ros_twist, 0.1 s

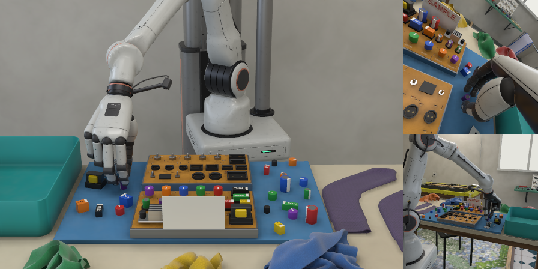R 508 -369 49, 0 1 -100, 93 -38 0, 20, tips 22 45 176, 34 86 177, 9 86 177, -14 58 92, -30 56 83. Base. Camera 1850 -422 684, -91 17 -37, 19 98 -1

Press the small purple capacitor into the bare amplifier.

twist: {linear: {x: 0.003, y: 0.001, z: -0.018}, angular: {x: 0.00, y: 0.00, z: 0.00}}
gripper: {position: 0.019}
thumb: {thumb_x: 0.000, thumb_y: 0.000, thumb_z: 0.000}
index: {index_x: 0.000, index_y: -0.014, index_z: 0.002}
middle: {middle_x: 0.000, middle_y: -0.016, middle_z: -0.003}
ring: {ring_x: 0.004, ring_y: 0.003, ring_z: -0.024}
little: {little_x: -0.005, little_y: 0.002, little_z: -0.019}
cmd_vel: {linear: {x: 0.000, y: 0.000}, angular: {z: 0.00}}
